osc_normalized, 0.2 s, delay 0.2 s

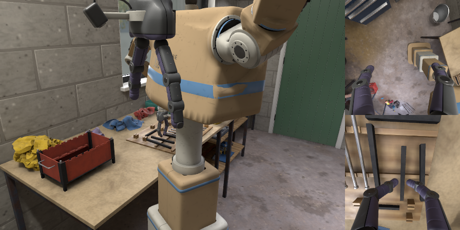R -158 -507 65, 0 0 -100, 87 49 0, 17, tips 0 -17 146, 0 16 147. L 320 360 559, 0 0 -100, 0 -100 0, 126, tips 0 75 146, 0 -74 147. Base. Camera 479 693 672, -48 -81 -34, -87 50 1

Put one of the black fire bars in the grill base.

[0.003, -0.001, -0.003, 0.000, 0.000, 0.000, 0.73, 0.000, 0.000, 0.000, 0.000, 0.000, 0.000, 0.000, 0.000, 0.000, 0.000, 0.000, 0.000, -1.00, 0.000, 0.000, 0.000, 0.000, 0.000, 0.000, 0.000, 0.000, 0.000]
